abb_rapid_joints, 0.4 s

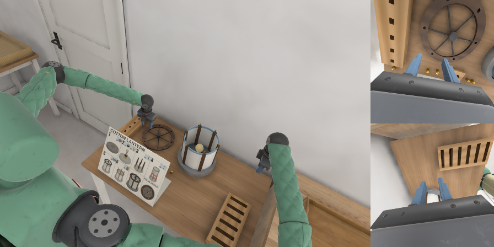R joints 77 75 -75 98 87 -93 110, 731 -596 1093, 0 0 -100, -100 -5 0, 30. L joints 85 37 -105 99 -97 73 67, 776 131 901, 0 0 -100, 6 -100 0, 50. Torso joints 767. Base. Camera 2 -463 1981, 63 26 -73, 49 -86 11
T_ROB_R: MoveAbsJ [76.8,74.6,-74.8,98.3,86.6,-92.5,110.1], vmax, fine, tool0;
T_ROB_R: g_MoveTo 30.3;
T_ROB_L: MoveAbsJ [85.3,37.3,-105.4,98.9,-97.1,72.5,66.7], vmax, fine, tool0;
T_ROB_L: g_MoveTo 50.0;
Set_torso [766.9];
Set_base [0.0,0.0,0.0];

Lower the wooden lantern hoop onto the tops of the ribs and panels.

T_ROB_R: MoveAbsJ [74.8,79.3,-74.1,97.6,87.0,-90.9,104.9], vmax, fine, tool0;
T_ROB_L: MoveAbsJ [81.5,28.9,-104.9,87.8,-97.6,70.5,64.2], vmax, fine, tool0;
